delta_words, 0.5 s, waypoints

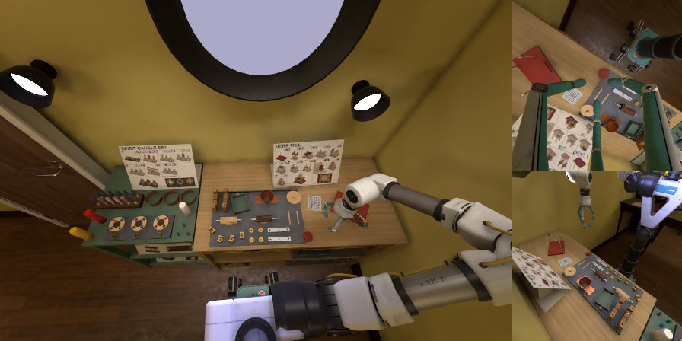R 336 895 306, -1 100 1, -100 -1 -7, 50, tips 0 -31 199, 27 16 200, -27 16 200. Base. Camera 1184, 0 84 54, 100 0 0

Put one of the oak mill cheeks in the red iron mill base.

R left 2 down 25 away 43 tipaway 4 cw 10 tipleft 13 open 1t500500500i500500500m500500500 B500500500
